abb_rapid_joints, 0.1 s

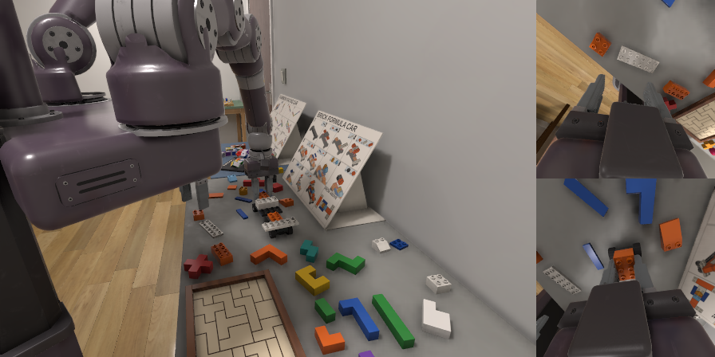R joints -32 78 9 61 0 31 -29, 470 72 55, 0 0 -100, 88 -47 0, 30. L joints -14 41 44 113 -1 -18 14, 269 137 95, 0 0 -100, 0 -100 0, 71. Torso joints 843. Base. Camera -133 -529 447, 67 64 -37, 68 -73 -3
T_ROB_R: MoveAbsJ [-32.4,78.1,9.5,61.0,0.0,31.5,-29.3], vmax, fine, tool0;
T_ROB_R: g_MoveTo 30.5;
T_ROB_L: MoveAbsJ [-13.9,40.9,43.8,113.2,-0.6,-18.1,14.3], vmax, fine, tool0;
T_ROB_L: g_MoveTo 70.6;
Set_torso [843.1];
Set_base [0.0,0.0,0.0];

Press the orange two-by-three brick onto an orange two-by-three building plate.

T_ROB_R: MoveAbsJ [-32.5,78.1,9.5,60.9,-0.1,31.8,-29.2], vmax, fine, tool0;
T_ROB_R: g_MoveTo 0.0;
T_ROB_L: MoveAbsJ [-13.9,40.6,43.7,113.5,-0.6,-18.0,14.2], vmax, fine, tool0;
Set_base [0.1,0.1,0.0];
